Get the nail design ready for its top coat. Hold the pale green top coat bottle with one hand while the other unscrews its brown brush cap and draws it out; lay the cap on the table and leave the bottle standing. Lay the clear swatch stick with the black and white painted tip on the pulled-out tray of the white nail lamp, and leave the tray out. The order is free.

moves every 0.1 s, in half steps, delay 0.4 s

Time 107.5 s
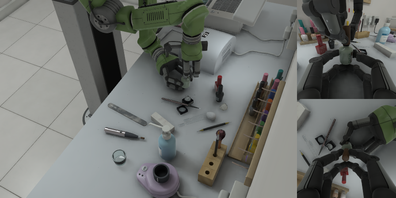C547 R524695458499600500498500600009t519487645i518512645m482505645r482495645e454648487 L519710459551518416415500448025t518519646i518478646m482495640r482504640e487653574

R489496510500412500500i501457469m500458465
R488498508499416498500i501457469
R489498505499422498500i501457469
R488498504500430500500i501457469 Lt500466481
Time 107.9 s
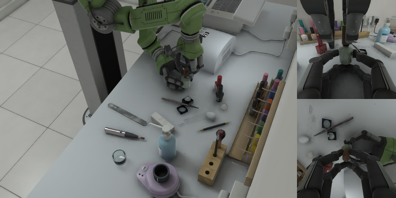C547 R523695461499600500432500573009t518487645i518512645m482504645r482495645e453649488 L519710459551518416415500448025t518518645i518477646m482495640r482504640e487653575

R490498503500438500500t501528483i501461473m500461469r500538470
R492498502500448500500t501528484i501462474m500462471r500537471
R494498501500470500500t500525486i501465478m500466475r500534475
Rt500519491i501473486m500473483r500527484
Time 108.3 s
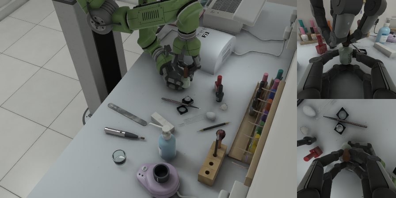C547 R521695462500600499404501528009t518487645i518512645m482504645r482495645e450650489 L519710460551518416415500448025t518518645i518477646m482495640r482504640e487653575

Rt500514494i501480490m500479488r500520489
Rt500514494i501479490
Rt500511495i501484493m500484491r500516491
Rt500504498i500494498m500494497r500506497
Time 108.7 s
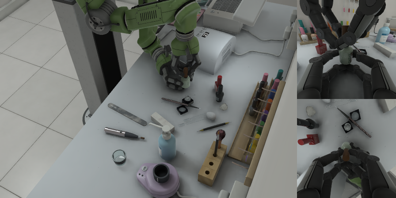C547 R519694462501600500401501486009t519487645i518512645m482505645r482495645e449651489 L519710459551518416415500448025t519518645i518477646m482495640r482504640e487653574

Rt500500499i500501500m500501500r500501500
Rt500499500i500501500r500499500
Rt500499500i500501500m500501500r500499500
Rt500499500i500502500m500501500r500498500
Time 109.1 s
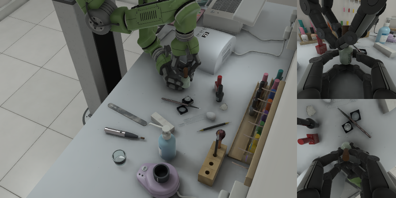C547 R519694462500600500401500486010t519486646i518512645m482505645r482495645e449651489 L519710459551518416415500448025t519518645i518478646m482495640r482504640e487653574

Rt500495500i500506500m500506500r500493500
Rt500490500i500510500m500514500r500486500
Ri500507501r500487501
Rt500497501i500503501m500510501r500490501 Li500550469
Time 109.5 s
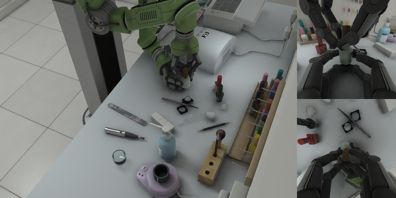C547 R519694462500600500401500486015t519484646i518514646m482507646r482493646e449651489 L519710459551518416415500448025t519518645i518477646m482495640r482504640e487653574

R499498503500502500500t500502501
R503498501500524500500
R507498501500550500500
R508496498498570501500m500501500
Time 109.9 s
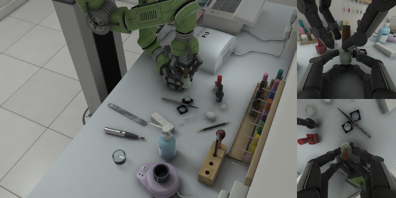C547 R519694462500600500401500486031t519475646i518522646m482518646r482482646e449651489 L519710459551518416415500448025t519518645i518477646m482495640r482504640e487653574

R507496496498582501500
R508496494500590500500i500501500
R505498493500594500500
R503498492500594500500
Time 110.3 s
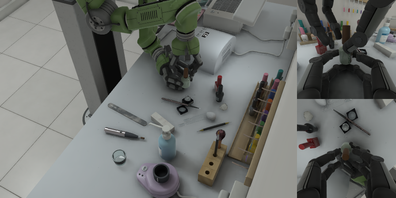C547 R520694462500600500400500503029t519477647i518522647m482522647r482477647e450650489 L519710459551518416415500448025t519518645i518478646m482495640r482504640e487653574

R500496491500594500500
R500496491500596500500
R496496493500596500500
R495496494500594500500
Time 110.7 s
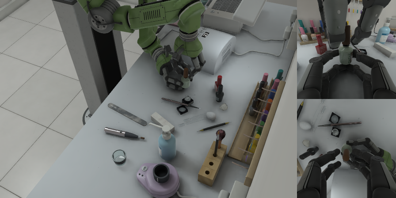C547 R522694461499600499421500561030t519477647i518523647m482523647r482477647e452648488 L519710459551518416415500448025t519518645i518478646m482495640r482504640e487653574

R494496496498594501500
R493498499498594501500e496496502
R493498499500594500500
R494496501500596500500
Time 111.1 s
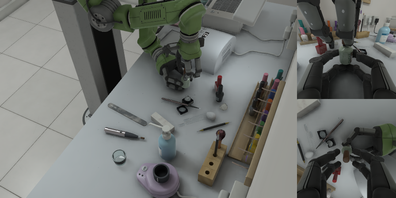C547 R522693459499600500478500598030t519477647i518523647m482523647r482477647e453646488 L519710459551518416415500448025t519518645i518478646m482495640r482504640e487653574

R495496503500596500500
R494498505500594500500
R496496506500594500500
R499496507500594500500e496494502
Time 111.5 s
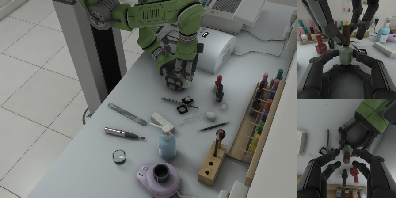C547 R520693458499600500544500590030t519477647i518523647m482523647r482477647e452645488 L519710459551518416415500448025t519518645i518478646m482495640r482504640e487654575

R499496507500594500500
R501496506500596500500
R503496505500596500500 Lt500466481i500550468
R505496506500594500500
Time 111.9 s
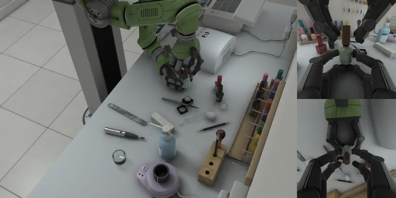C547 R520693458499600501591500541030t519477647i518523647m482523647r482477647e450642488 L519710459551518416415500448025t519518645i518478646m482495640r482504640e487654575

R506496504500594500500
R505496502500596500500e504492498
R507496501500596500500
R508496498500596500500
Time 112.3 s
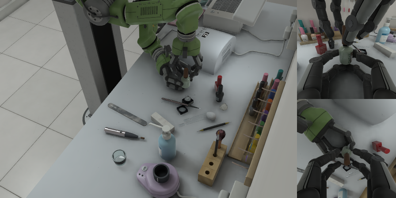C547 R520692459500600501598500483030t519477647i518523647m482523647r482477647e450640489 L519710459551518416415500448025t519518645i518478646m482495640r482504640e487654575

R507498496500594500500
R505498493498592501500
R504496491498588501500
R502496490500578500500e505494497
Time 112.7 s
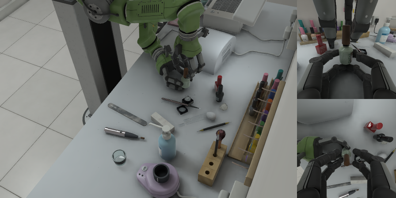C547 R522692459501600501558501419030t519477647i518523647m482523647r482477647e451638488 L519710459551518416415500448025t519518645i518478646m482495640r482504640e487654575

R501496493499566498500e504498498
R501496493499556498500
R500496496500548500500
R496498497500528500500
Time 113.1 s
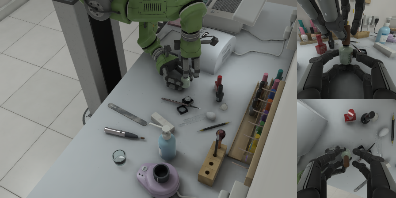C547 R523691458500600500496500400030t519477647i518523647m482523647r482477647e452635488 L519710459551518416415500448025t519518645i518478646m482495640r482504640e487654575

R497500499500510500500
hold
hold
Rt500504500i500497500m500497500r500503500
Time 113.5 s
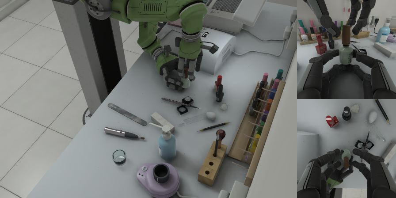C547 R524691456501600500455501411030t519477647i518523647m482523647r482477647e453634487 L519710459551518416415500448025t519518645i518478646m482495640r482504640e487654575

Rt500506500i500495500m500494500r500505500
R499498503t500506500i500495500r500505500
Rt500506500i500495500m500494500r500505500
Rt500506500i500495500m500494500r500505500
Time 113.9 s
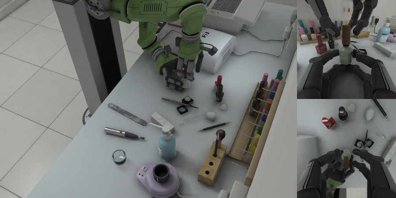C547 R524691456501600500451501413030t519477647i518523647m482523647r482477647e453634487 L519710459551518416415500448025t519518645i518478646m482495640r482504640e487654575

Rt500506500i500495500m500494500r500505500
Rt500506500i500495500m500494500r500505500
Rt500506500i500495500m500499500r500501500
Rt500506500i500495500r500500499
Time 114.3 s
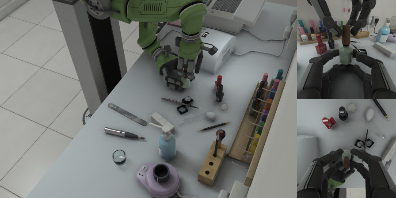C547 R524691456501600500451501413017t519485647i518518647m482516647r482483647e453634487 L519710459551518416415500448025t519518645i518478646m482495640r482504640e487654575

Ri500495500m500500499
Ri500494500
Ri500494500
Rt500509495i500488494m500486494r500513495
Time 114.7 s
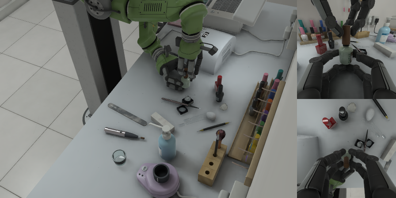C547 R524691456501600500451501413003t519493647i518512647m482514648r482484648e453634487 L519710459551518416415500448025t519518645i518478646m482495640r482504640e487654575

Rt500514493i500483490m500480491r500519492
Rt500506497i500494496m500491497r500508497
Rt500503499i500497498m500495499r500505499 Lt500474488i501541478m500523486r500477486
Ri500497498 Lt500491497i500516495m500509496r500492496
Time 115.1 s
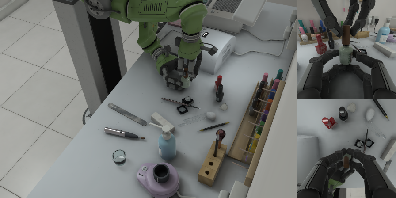C547 R524691456501600500451501413000t519495647i518508648m482514647r482484647e453634487 L519710459551518416415500448025t519518645i518478646m482495640r482504640e487654575

Rt500502498m500494498 Lt500501500i500500501m500500501r500500501
Rt500502498r500505498 Li500499500m500499500r500501500
Lt500501499i500499499m500499499r500501499
Lt500501499i500499499m500499499r500501499
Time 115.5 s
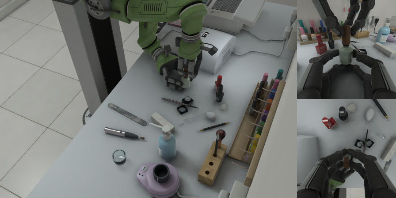C547 R524691456501600500451501413000t519496646i518509647m482513647r482485647e453634487 L519710459551518416415500448025t519519646i518478646m482495640r482505640e487654575

Lt500505500i500496500m500492501r500508501
Lt500510501i500491500m500483504r500517504
Lt500508501i500493500m500482505r500518505
Lt500504501i500498500m500486504r500514504
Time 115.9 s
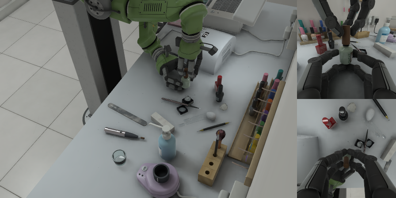C547 R524691456501600500451501413000t519496646i518508646m482513647r482485647e453634487 L519710459551518416415500448031t519521646i518475647m482493641r482507641e487654575

Ri500497499 Li500502500m500492502r500508502
R497508504 Lm500495501r500505501
R494518505
R492522506
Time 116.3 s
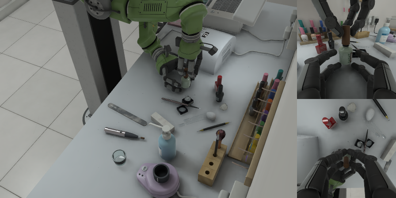C547 R524691456501600500451501413000t519496646i518508646m482513647r482485647e453634487 L519710459551518416415500448046t519530646i518468646m482477645r482523645e487654575

R494522505
R496516504
R496510502 Lt500497500i500503500m500503500r500497500
R498506501 Lt500495500i500508500m500505500r500495500
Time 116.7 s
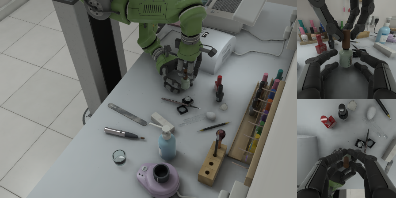C547 R523694456501600500451501413000t519496646i518509646m482513647r482485647e452634487 L519710459551518416415500448044t519530647i518470647m482471647r482529647e487654575

Lt500495500i500505500
Lt500495500i500505500m500505500r500495500
Lt500495500i500505500m500505500r500495500
Lt500498500i500501500m500502500r500498500
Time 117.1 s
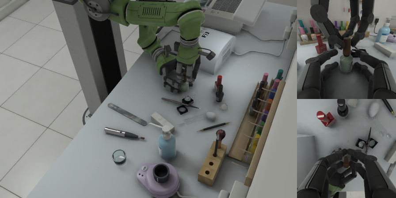C547 R522697457501600500451501413000t519496646i518509646m482513647r482485647e451636488 L519710459551518416415500448043t519529647i518470647m482471647r482529647e487654575

Lt500497499i500505499m500505499r500495499
hold
Lt500496499i500505499m500506499r500494499
L499498503
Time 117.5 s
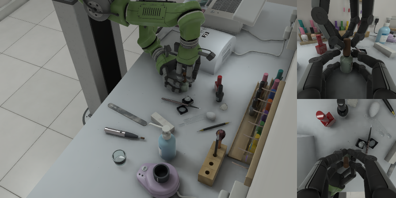C547 R522697457501600500451501413000t519496646i518509646m482513647r482485646e452636488 L519710459551518416415500448029t519523647i518477647m482477647r482523647e487654575

hold
Lt500502501i500497501m500503500r500497500
Li500497501
Lr500496499
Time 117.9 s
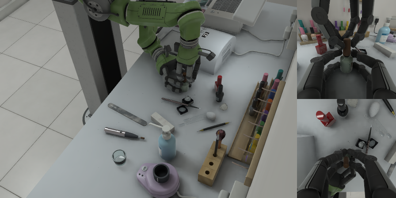C547 R522697457501600500451501413000t519496646i518509646m482513647r482485646e451636488 L519710459551518416415500448021t519519646i518482646m482478647r482522647e487654575

Lm500504499
R500500504500488500500 Lm500505499r500495499
R502498508500464500500 Lr500495499
R504498512500440500500 Lm500506498r500494498
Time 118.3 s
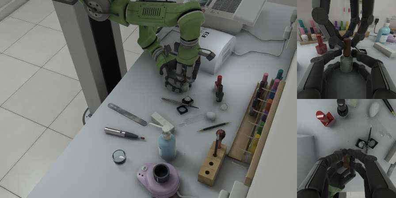C547 R522697457501600500451501413000t519496646i518509646m482513647r482485646e452636488 L519710460551518416415500448023t519520646i518481646m482477647r482523647e487654575

R503498514499424498500 Lm500506498
R501498515499414498500 Lr500493498
R496498515500408500500e497516504 Lm500507498r500493498e500498500
R494498514500406500500 Lr500492498
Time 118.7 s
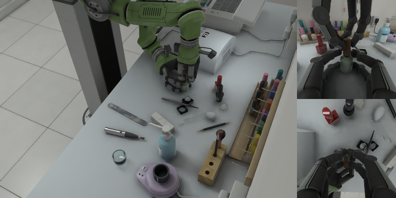C547 R523697457501600500466501406000t519496646i518509646m482513647r482485646e452636488 L519710460551518416415500448024t519520647i518480646m482478647r482523647e487654575

R494498514500406500500
R493498513500406500500 Lm500508498
R490498512500408500500 Lr500491498
R488498511500408500500
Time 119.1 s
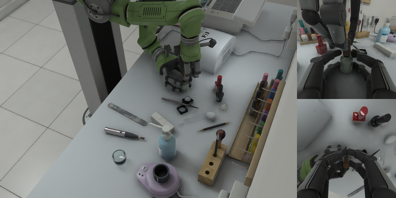C547 R523697460501600500519500402000t519496646i518509646m482513647r482485646e451638488 L519710460551518416415500448024t519520647i518480646m482478647r482522647e487654575

R487498509500406500500 Lm500509498r500490497
R485498505500406500500
R484498504500406500500 Lr500489497
R485498501500406500500 Lm500510498
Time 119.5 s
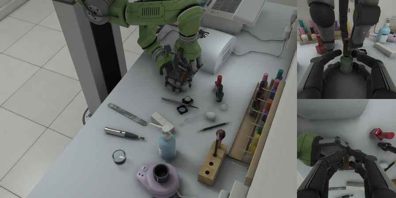C547 R521697462500600501581500442000t519496646i518509646m482513647r482485646e450640489 L519710460551518416415500448024t519520647i518480646m482478647r482522647e487654575

R484498499500406500500 Lm500510497
R485498496500406500500e494516501 Lr500488496e500498500
R487498496500406500500 Lm500510497
R489498492500406500500 Lm500510497r500487496
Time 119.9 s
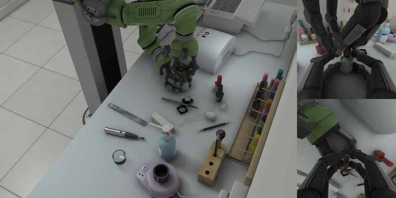C547 R519697463500600501600500497000t519496646i518509646m482513647r482485646e447642490 L519710460551518416415500448024t519520647i518480646m482478647r482522647e487654575

R490498489500408500500
R492498488500408500500
R492498488498406501500 Lm500511497r500486495
R495498489498406501500
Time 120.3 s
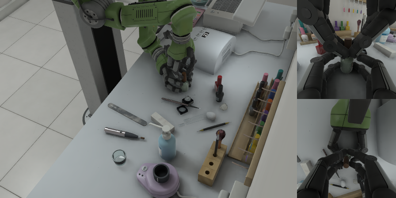C547 R516697462500600501574500567000t519496646i518509646m482513647r482485646e445644491 L519710460551518416415500448024t519520647i518480646m482479647r482522647e487653575

R498498487499406498500 Lr500485495
R500498487500406500500
R503498487500406500500 Lm500512496
R505496488500406500500 Lr500485494
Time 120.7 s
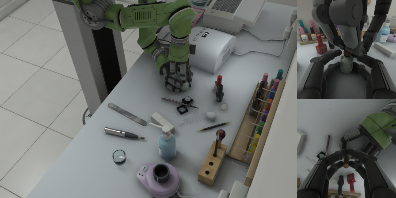C547 R514697460499600500525500597000t519496646i518509646m482513647r482485646e445646491 L519710460551518416415500448024t519520647i518480646m482479647r482522647e487653575

R508496489499406498500 Lr500484494
R510498493499408498500
R511498495499408498500 Lm500513496
R510498497500412500500 Lr500484494
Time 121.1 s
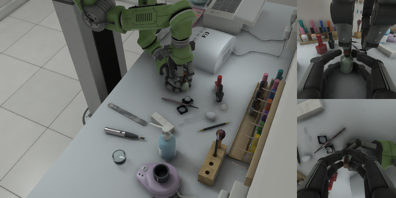C547 R515697457499600500451500587000t519496646i518509646m482513647r482485647e447647490 L519710460551518416415500448024t519520647i518480646m482479647r482522647e487653575

R510498497500422500500 Lm500514496
R509498500499434498500 Lr500484495
R507498501499444498500 Lm500515495
R505494502500456500500 Lr500484495
